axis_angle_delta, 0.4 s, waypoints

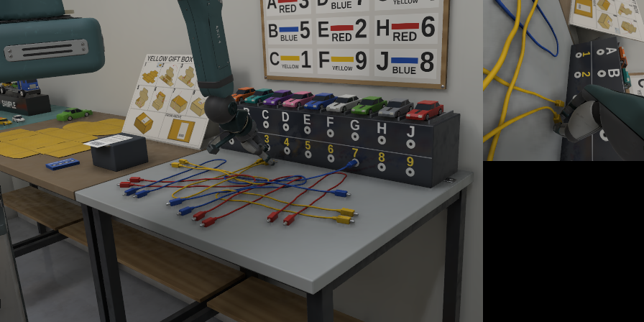R 599 255 14, 57 -25 -78, 40 92 0, 0, tips 15 37 123, 16 58 126, 7 43 71. Base. Camera -28 -909 407, 41 87 -28, 89 -44 -7

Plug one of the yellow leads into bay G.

position: 0.0 -0.4 2.9; rotation: -0.13 0.84 -0.52 0.5; thumb: 0.3 2.1 -0.9; index: 0.5 -2.5 -1.1; middle: 0.0 0.0 -0.5
base: 0.0 0.0 0.0
